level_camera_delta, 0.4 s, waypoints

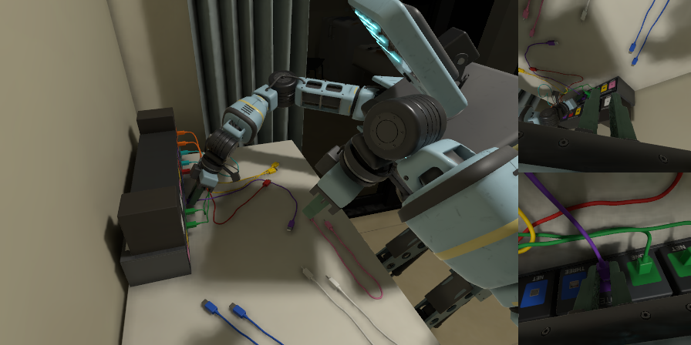R -222 605 756, -52 85 -13, 24 -1 -97, 15. L 86 340 397, -39 86 32, -63 0 -78, 14. Base. Camera 1433, -1 56 83, 100 2 0

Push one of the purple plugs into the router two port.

R490500498499500502492 L499501499500500500500
